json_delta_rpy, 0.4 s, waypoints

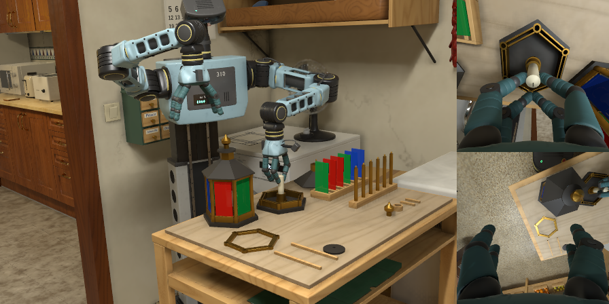R 524 -219 374, 0 0 -100, 0 100 0, 112, tips 19 -66 131, 19 66 131, -19 66 131, -19 -66 131. L 428 82 105, 0 1 -100, 47 -88 -1, 14, tips 19 15 130, 19 -15 131, -19 -6 131, -19 4 131. Base. Camera 1912 -742 616, -89 39 -24, 42 91 -6

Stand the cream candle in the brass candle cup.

{"right": {"position": {"x": 0.3, "y": 0.2, "z": 0.0}}, "left": {"position": {"x": -0.4, "y": 0.0, "z": -17.1}, "grip": 0.00, "thumb": {"thumb_x": 0.0, "thumb_y": -23.0, "thumb_z": -12.0}, "index": {"index_x": 0.0, "index_y": 35.0, "index_z": -22.0}, "middle": {"middle_x": 0.0, "middle_y": 35.0, "middle_z": -26.0}, "ring": {"ring_x": 0.0, "ring_y": -35.0, "ring_z": -27.0}}}
